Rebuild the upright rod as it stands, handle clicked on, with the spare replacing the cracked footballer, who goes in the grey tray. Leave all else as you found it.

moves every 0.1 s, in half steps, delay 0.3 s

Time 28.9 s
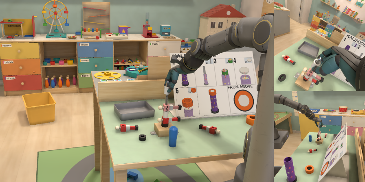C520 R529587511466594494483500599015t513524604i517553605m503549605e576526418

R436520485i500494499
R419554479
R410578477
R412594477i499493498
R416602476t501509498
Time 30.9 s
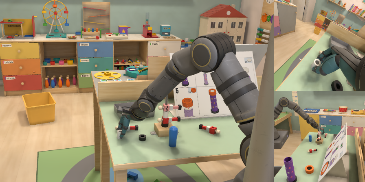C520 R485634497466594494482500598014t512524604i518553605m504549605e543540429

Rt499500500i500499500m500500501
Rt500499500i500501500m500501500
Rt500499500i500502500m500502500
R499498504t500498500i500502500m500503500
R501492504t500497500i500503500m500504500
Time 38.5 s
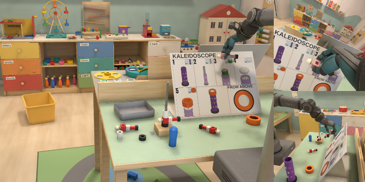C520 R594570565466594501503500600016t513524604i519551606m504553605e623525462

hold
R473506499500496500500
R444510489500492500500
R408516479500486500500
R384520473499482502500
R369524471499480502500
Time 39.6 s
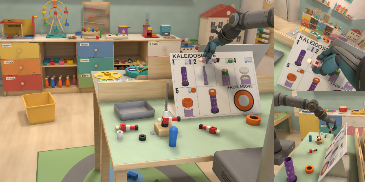C520 R567575557465594496489500599016t513524604i519551606m504553605e619526464

R366552484499478502500t504518495
R367558488500480502500
R370566491500480502500
R373572494500478502500
R378580499499478502500e445554561
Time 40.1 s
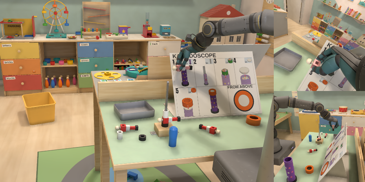C520 R539584552465593489473501596016t513524605i519551606m504553605e612531475

R381586503499478502500e441564560
R389594509499480502500e436574557
R396598511500480502500
R407596515500482502500
R422586517500484502500
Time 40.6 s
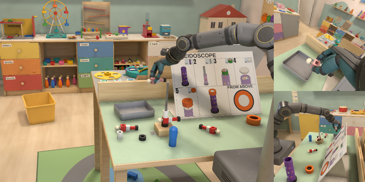C520 R513599550467593483459502591016t514523605i519551606m504553605e599544490

R448564515499488502500
R470540512
R487518507500496502500
hold
hold
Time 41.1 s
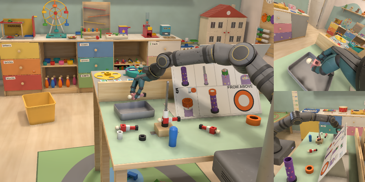C520 R496617552468592479448502585016t514523605i519551606m504553605e588561496

hold
hold
Rt502518494i498485495m500496499
hold
hold
hold
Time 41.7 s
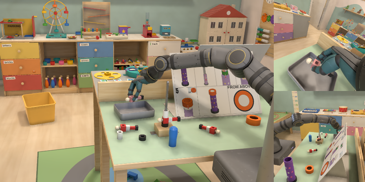C520 R495618553468592479447501585016t514523605i518551606m504553605e587562497

R501516504500494502500
R501534504499490504500
R501558506499490504500
R501572504
R499568504500496500500t501518494
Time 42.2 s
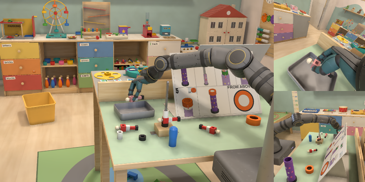C520 R495619553468592478446501584016t514524605i517552606m503553605e588563498

R499554502
R499536504
R501524504
R501514504
hold
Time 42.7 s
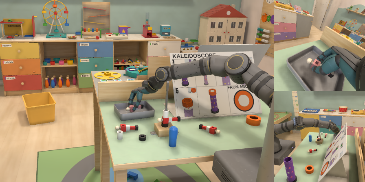C520 R495631553468592477442500582016t513524605i517552606m503553605e587569500

hold
hold
hold
hold
R497504503t501518494
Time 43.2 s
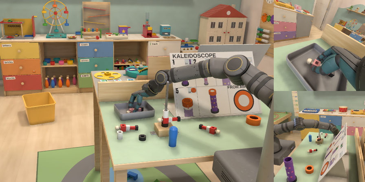C520 R495633553468592477442500582016t513524605i517552606m503553605e587570500

hold
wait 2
Rt501513496i500489496m501497499
Rt500505499i500496499m500499500
R499502504t500499500i500501500m500501500
Rt500499500i500502500
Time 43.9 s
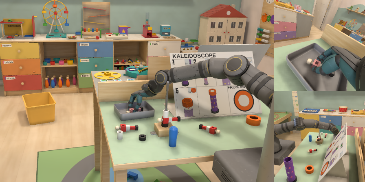C520 R495633553468592477442500582016t512523605i517551606m504553605e587570500

R499500504t500499500i500502500m500502500
R499492502t500498500i500502500m500503500
R499472502t500495500i499506500m500506500
R500448502t501494500i500509499m500506500
R502426501t501497500i500507499
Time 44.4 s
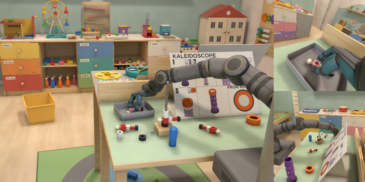C520 R495633553468592477442500582021t512521605i517554607m504555605e587570500

R508418498500498500500i501503499
R518434491500488500500t500501500
R531458484500476500500
R543480475498466500500
R554490468498458500500
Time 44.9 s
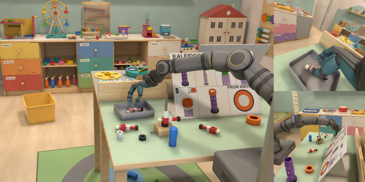C520 R496619552468592477441500581032t513517605i517561605m503561605e590562498

R561496462498454500500e581498519
R565498461500452500500
R567500461500452500500
R567502463500452500500
R567504463498452500500
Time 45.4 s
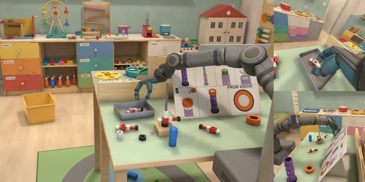C520 R507616544476592468421500561031t513517605i518561605m503561605e604561502

R567504465498450500500
R567506465498450500500
R569506464498452500500
R570508466498452500500
R570510468498452499500
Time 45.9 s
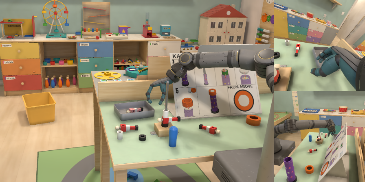C520 R522616536488592462404500530031t513517605i518561605m503561605e616564504

R571510470500452498500
R571512470500452498500
R571512470500452500500
R571514472498452500500e533516500
R570516476498452500500
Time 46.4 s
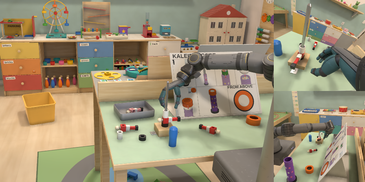C520 R537617528502592461400500496031t513517605i518561605m503561605e624567505

R572518476498452499500
R575520477500452498500
R577520479500452500500
R576522481500452500500
R570522485500454500500
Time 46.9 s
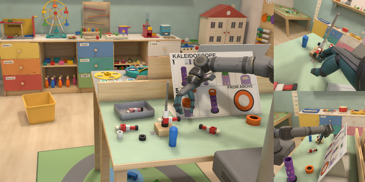C520 R553620522515592463408500462031t513517605i518561605m503561605e629571505

R561520487500458498500
R551516491500464498500
R536512495500476498500
R522508499500486500500
hold
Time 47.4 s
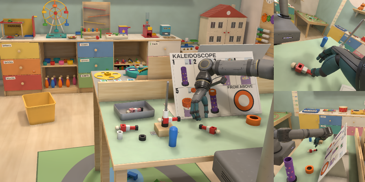C520 R568624519526592470425500434031t513517605i518561605m503561605e633572504

R502504501
hold
hold
R514518488498498499500
R525534475
R531546468e546508485
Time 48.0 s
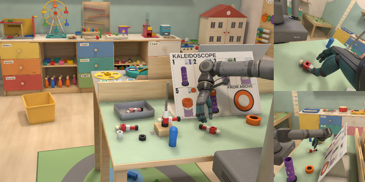C520 R571625518528592472429500430031t513517605i518561605m503561605e633572504

R526544473t500504500i500497500m500497500e542508486
R515536486t500506500i500495500m500495500e529510491
R507526496t500506500i500495500m500495500
Rt500506500i500495500m500495500
R500510502t500505500i500495500m500495500
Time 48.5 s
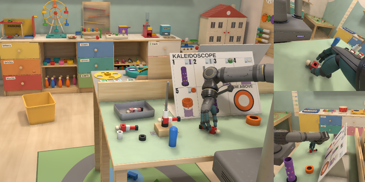C520 R576632513528592472429500429026t513520605i518559605m504559605e639574502

Ri500495500m500495500
Rt500504498i500498499m500499499
Rt500511496i500495498m500498498
Rt501517494i500491497m500496498
Rt501517495m500495498
Ri499490497
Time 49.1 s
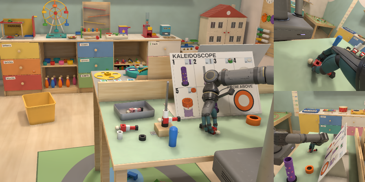C520 R576634512528592472429500429018t513524605i518554605m503554605e639575502

R499490502
R497466503m500494498
R492446502500508500500
R486440503500520502500
R480446503502534501500
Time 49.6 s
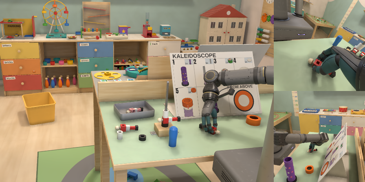C520 R576633512528592472429500429016t513526604i517554605m503555605e639574502

R474452502500544502500
R471456501500548500500
R470456503500548500500
R470458503500548500500e528468470
R471458501500548502500
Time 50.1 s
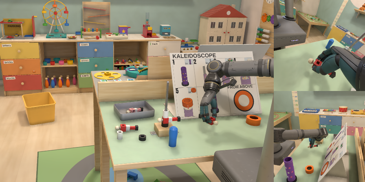C520 R572621512522592468417500444016t513526604i517554605m503554605e643567498

R471458501500548502500
R471456501500548502500
R471458501500548500500
R471458501502548500500
R469458501502548500500
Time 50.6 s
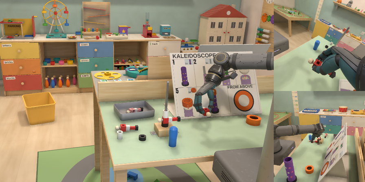C520 R565612512509592463403500476016t513526604i517554605m503554605e648560493

R469458501502548500500
R469458499500548502500
R471458499500548502500
R469458499500548502500
R469460501502548500500
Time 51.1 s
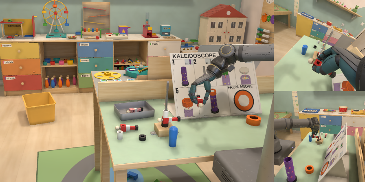C520 R559603512496593463401501511016t513526604i517554605m503554605e649550484

R467460500500548500500
R467460500500548500500
R467460500500548500500
R465460500502548500500
R463462501502546500500
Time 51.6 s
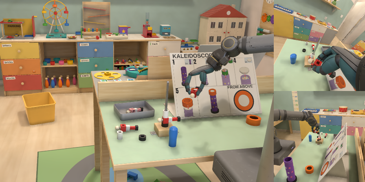C520 R552593511484593467411500545016t513526604i517554605m503554605e646538472

R461464501502546500500
R461466501500548500500
R459468502500548500500
R457474502500548498500e450476447
R453478503500548498500e453482462
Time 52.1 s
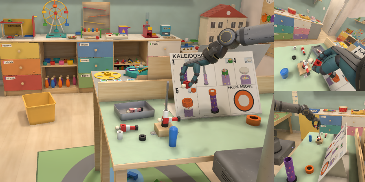C520 R544584511474594476431500573016t513526604i517554605m503554605e635527458

R451482504500548500500e457488476
R450482504500548500500e457490484
R454488505500544500500e460494489
R462492503500538500500e464496495
R472500505500528500500e477498498
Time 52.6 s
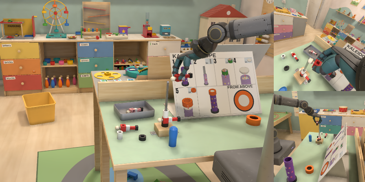C520 R535579511469594486460500592016t513526604i517554605m503554605e624523450

R483508504
R491510504500508500500
hold
hold
R499504504
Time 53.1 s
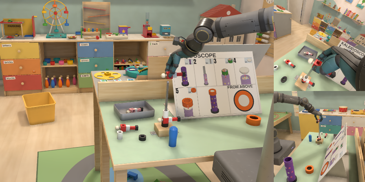C520 R528578511466594493482500598016t513526604i517554605m503554605e616522449

hold
Rt500515495
hold
R499504504500498502500
R499504504501496504500
R501506504500494506500e528502512
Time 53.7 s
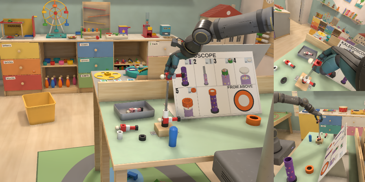C520 R528579511466594494482500598016t512526604i517554605m503555605e616522449

R501506504500492508500
R499506504500492508500
R499508504500494506500
R499514504499496504500e519504510
R499524504e513504509
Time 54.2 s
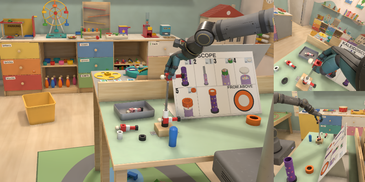C520 R528579511463592493478499598016t512526604i517554605m503555605e619523451

R499534504
R499544504
R499566504
R499586504
R497604505
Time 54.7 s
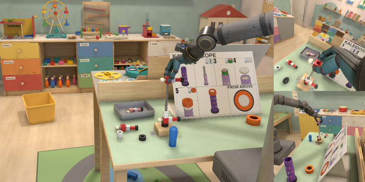C520 R528584511461592492477499597016t512526604i517554605m503555605e619523452

R498608507
R498598507
R498580507500500500500
R498558509t502513496i500488496
R498538509
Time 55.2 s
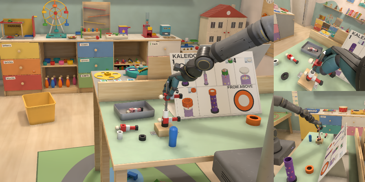C520 R528603511461592492477498597016t512527604i517555605m503555605e607523448

R498522509
hold
hold
hold
Rt500510497i499491497m501495498
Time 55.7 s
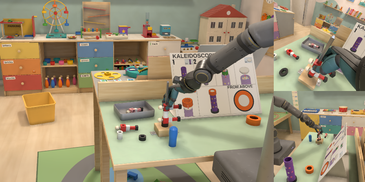C520 R528610511461592493477498597016t513527604i518555605m503555605e601524447

Rt500503499i500497499m500498499
Rt500499500i500501500m500501500
R496504509t500499500i500501500
R496500509t500498500i500501500m500502500
R499494511t500497500i500502500m500502500
R514482513t500494500i500505500m500505500
R531472515t500494500
R542468512i500502500m500502500
R542468504t500497500
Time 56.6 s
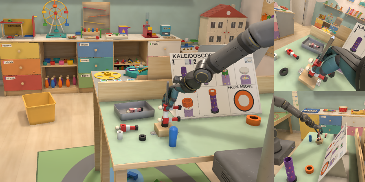C520 R529608510461592492477498597024t513523604i518560605m503559606e603523447

R525480477500500498500i500499500
R504494450501502498500
R471516427501502496500e510500500
R442530424499504496500e460496489
R412540437499504496500
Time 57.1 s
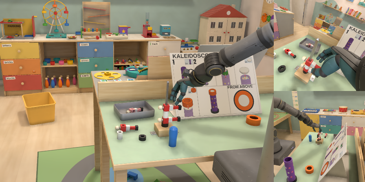C520 R536603507461592492477499597031t513518604i518561605m503562606e620523453

R395546458499504496500
R384550481
R378554497499502496500
R377556512500502498500e357558457
R381560519500502498500e372568476
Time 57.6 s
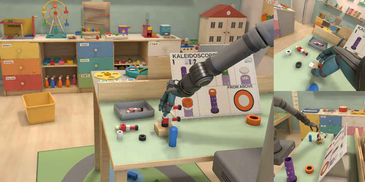C520 R519611494464593493480499598031t513518604i518561605m503562606e600524443

R396556520500502498500e393568483
R414548519e419560489
R442532514e448544490
R466518511e471526491
R485508506
